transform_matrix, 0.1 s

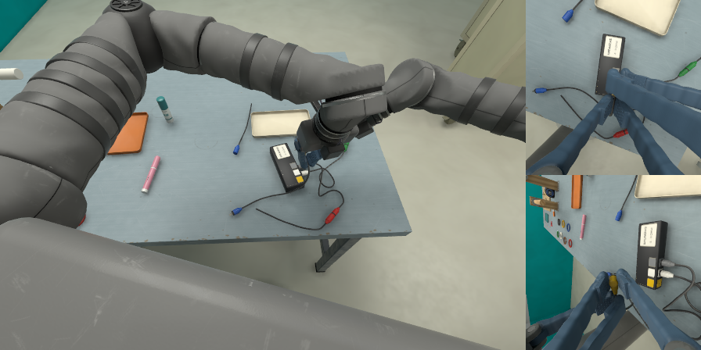R 474 17 148, -27 73 -63, 50 -45 -73, 12. L 437 0 140, 21 14 -97, 52 -85 -1, 3. Camera 86 17 612, 51 13 -85, 25 -97 0
right matrix: 0.821 0.504 -0.267 0.474 0.515 -0.455 0.727 0.017 0.245 -0.734 -0.633 0.148; gripper: 0.012
left matrix: 0.828 0.520 0.208 0.437 0.502 -0.854 0.136 0.000 0.249 -0.008 -0.969 0.140; gripper: 0.003

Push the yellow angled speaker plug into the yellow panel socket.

right matrix: 0.821 0.504 -0.267 0.474 0.515 -0.455 0.726 0.017 0.245 -0.734 -0.633 0.148; gripper: 0.000
left matrix: 0.828 0.520 0.208 0.437 0.502 -0.854 0.136 0.000 0.248 -0.009 -0.969 0.140; gripper: 0.014
